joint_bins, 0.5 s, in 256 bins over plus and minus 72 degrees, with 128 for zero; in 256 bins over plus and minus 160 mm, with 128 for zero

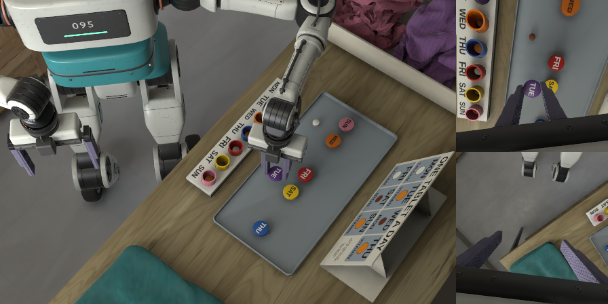R joints 120 17 -96 78 -62 98 -118, 465 -57 282, 0 0 -100, 0 100 0, 128. L joints 77 75 -78 104 86 -90 3, 425 412 65, 1 1 -100, 43 90 1, 37. Torso joints 313. Base. Camera 1179 257 1562, -48 3 -88, 11 99 -3

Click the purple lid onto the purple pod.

128 128 128 128 128 128 128 255 123 168 131 167 136 134 129 0 128 128 128 128
